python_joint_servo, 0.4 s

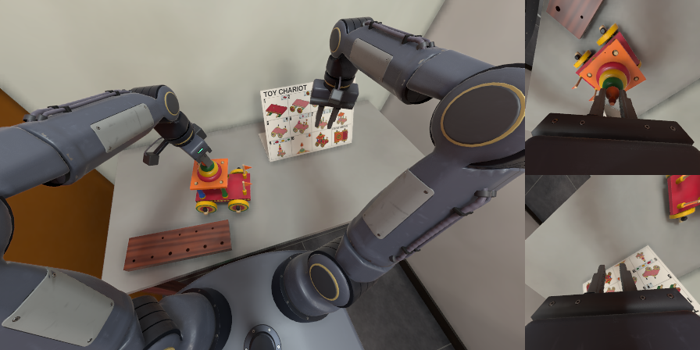R joints -11 10 -18 85 -17 83 24, 429 -334 272, 0 0 -100, 49 87 0, 26. L joints -51 24 -31 97 2 58 -37, 440 34 219, 13 -21 -97, 85 52 0, 24. Torso joints 487. Base. Camera 39 -22 670, 54 -17 -82, -29 -96 0
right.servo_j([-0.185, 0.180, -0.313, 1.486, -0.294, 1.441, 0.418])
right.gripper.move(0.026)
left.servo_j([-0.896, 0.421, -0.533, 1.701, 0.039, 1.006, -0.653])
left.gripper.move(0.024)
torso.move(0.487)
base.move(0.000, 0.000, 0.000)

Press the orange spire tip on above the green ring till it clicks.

right.servo_j([-0.185, 0.181, -0.313, 1.483, -0.293, 1.444, 0.418])
left.servo_j([-0.888, 0.435, -0.531, 1.717, 0.041, 0.981, -0.658])
left.gripper.move(0.012)
